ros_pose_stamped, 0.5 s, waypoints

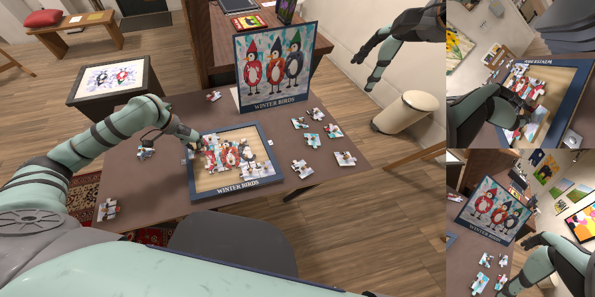R 503 -247 315, 0 0 -100, 100 0 0, 81, tips 13 -10 103, 18 89 104, 3 90 105. L 387 161 66, 0 0 -100, -10 100 0, 3, tips 13 -31 104, 21 -48 106, 6 -46 105. Camera 144 -7 529, 48 13 -87, 18 -98 -4
right_pose: {position: {x: 0.5026, y: -0.2473, z: 0.3154}, orientation: {x: 0.707, y: 0.707, z: 0.001, w: 0.001}}
right_gripper: {position: 0.0806}
right_thumb: {thumb_x: 0.0126, thumb_y: -0.0103, thumb_z: 0.1033}
right_index: {index_x: 0.0178, index_y: 0.0890, index_z: 0.1043}
right_middle: {middle_x: 0.0034, middle_y: 0.0896, middle_z: 0.1053}
left_pose: {position: {x: 0.3867, y: 0.1612, z: 0.0655}, orientation: {x: 0.049, y: -0.999, z: -0.001, w: 0.001}}
left_gripper: {position: 0.0033}
left_thumb: {thumb_x: 0.0126, thumb_y: -0.0311, thumb_z: 0.1045}
left_index: {index_x: 0.0210, index_y: -0.0477, index_z: 0.1055}
left_middle: {middle_x: 0.0055, middle_y: -0.0462, middle_z: 0.1054}

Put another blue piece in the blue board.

right_pose: {position: {x: 0.5025, y: -0.2470, z: 0.3153}, orientation: {x: 0.707, y: 0.707, z: 0.001, w: 0.001}}
left_pose: {position: {x: 0.3860, y: 0.1604, z: 0.0480}, orientation: {x: 0.050, y: -0.999, z: 0.000, w: 0.002}}
left_gripper: {position: 0.0000}
left_thumb: {thumb_x: 0.0144, thumb_y: -0.0411, thumb_z: 0.1014}
left_index: {index_x: 0.0190, index_y: -0.0408, index_z: 0.1029}
left_middle: {middle_x: 0.0050, middle_y: -0.0426, middle_z: 0.1033}
